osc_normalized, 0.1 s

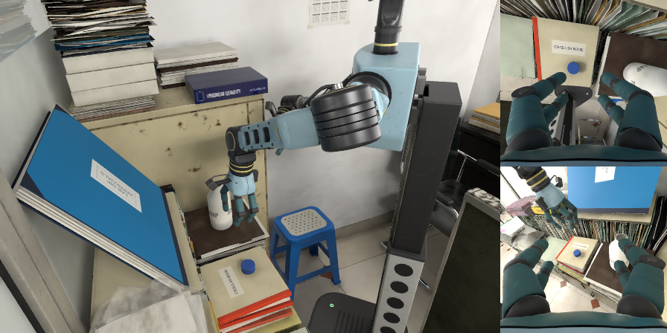R 367 136 503, 14 93 -33, 94 -24 -25, 96, tips 19 -56 131, 19 56 131, -19 56 131, -19 -56 131. L 339 385 431, 14 4 -99, 80 -59 9, 47, tips 19 32 131, 19 -32 131, -19 -32 131, -19 32 131. Camera -12 991 980, 39 -77 -50, -91 -42 -6

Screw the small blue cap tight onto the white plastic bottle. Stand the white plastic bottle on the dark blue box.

[0.061, 0.023, -0.120, 0.044, -0.055, -0.051, -0.72, 0.000, 0.000, 0.000, 0.000, 0.000, 0.000, 0.000, 0.000, 0.000, 0.000, 0.000, 0.000, -0.015, -0.004, -0.090, -0.031, 0.029, 0.262, 0.14, 0.000, 0.000, 0.000, 0.000, 0.000, 0.000, 0.000, 0.000, 0.000, 0.000, 0.000, 0.000]
